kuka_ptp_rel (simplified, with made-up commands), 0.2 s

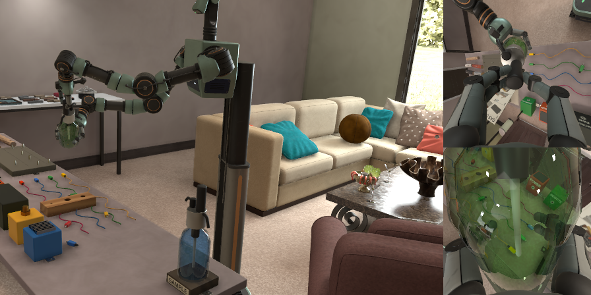R joints 31 3 62 51 -66 4, 691 -109 197, 45 67 -58, 89 -37 27, 61, tips 0 -43 144, 12 35 145, -12 36 145. L joints 64 -10 45 31 -100 -56, 683 1 380, 2 -59 -81, -29 77 -57, 16, tips 0 15 145, 12 -17 146, -12 -18 146. Torso joints 917. Base. Camera 637 1938 720, -32 -91 -26, -95 31 7

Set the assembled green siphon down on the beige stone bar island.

R: PTP_REL {A1 0.54, A2 0.05, A3 -0.61, A4 -0.04, A5 -0.73, A6 -0.37}
R: GRIP(46.2)
L: PTP_REL {A1 0.20, A2 0.09, A3 -0.39, A4 0.09, A5 -0.14, A6 -7.23}
L: GRIP(0.6)
